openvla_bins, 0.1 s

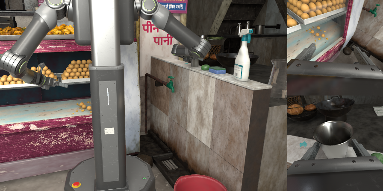R 368 -261 1789, 72 17 67, 64 20 -74, 92. L -528 -65 1582, 48 19 86, 86 10 -50, 110. Camera 1107, 0 -96 -27

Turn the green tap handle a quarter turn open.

121 130 123 128 128 128 214 128 128 128 128 128 128 255
